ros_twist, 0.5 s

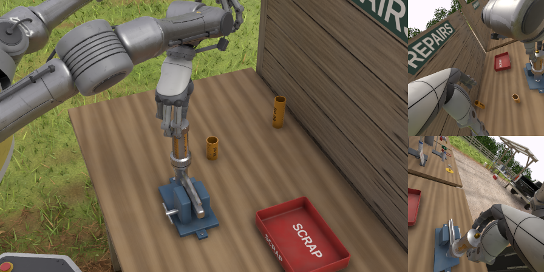R 530 83 239, 0 -1 -100, -25 -97 1, 47, tips 13 19 134, 26 82 136, 7 82 135, -11 43 71. L 595 366 350, 0 0 -100, -85 52 0, 104, tips 9 10 133, 26 -112 135, 6 -113 135, -11 -44 71. Base. Camera 639 -883 1036, -4 76 -65, 100 6 0

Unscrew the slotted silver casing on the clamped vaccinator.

right_twist: {linear: {x: -0.001, y: -0.001, z: -0.001}, angular: {x: 0.01, y: 0.01, z: 0.37}}
right_gripper: {position: 0.022}
right_thumb: {thumb_x: 0.001, thumb_y: 0.009, thumb_z: 0.000}
right_index: {index_x: 0.000, index_y: -0.009, index_z: 0.000}
right_middle: {middle_x: 0.000, middle_y: -0.010, middle_z: -0.001}
right_ring: {ring_x: 0.000, ring_y: 0.000, ring_z: 0.000}
left_twist: {linear: {x: 0.000, y: 0.000, z: 0.000}, angular: {x: 0.00, y: 0.00, z: 0.00}}
left_gripper: {position: 0.104}
left_thumb: {thumb_x: 0.000, thumb_y: 0.000, thumb_z: 0.000}
left_index: {index_x: 0.000, index_y: 0.000, index_z: 0.000}
left_middle: {middle_x: 0.000, middle_y: 0.000, middle_z: 0.000}
left_ring: {ring_x: 0.000, ring_y: 0.000, ring_z: 0.000}
cmd_vel: {linear: {x: 0.000, y: 0.000}, angular: {z: 0.000}}
